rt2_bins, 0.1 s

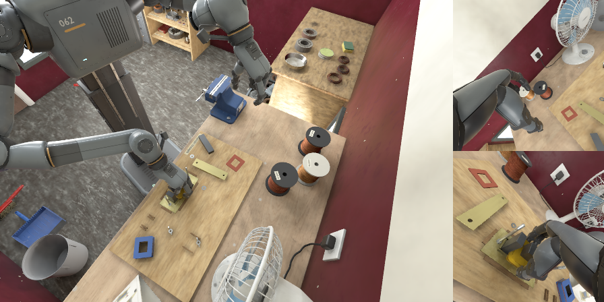R 549 -103 55, 4 -17 -99, 96 27 -1, 55, tips 17 9 124, 27 81 125, 6 81 124, -13 42 57. L 590 175 358, 0 0 -100, -100 -3 0, 47, tips 17 0 124, 27 -85 120, 6 -44 75, -13 -40 67. Camera 840 -206 790, -32 40 -86, 72 69 5

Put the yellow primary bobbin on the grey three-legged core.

0 128 128 130 128 128 128 94 128 126 128 128 130 128 128 130 128 128 128 129 130 125 108 128 127 131 157 128 126 127 128 130 128 128 128 128 128 128 128
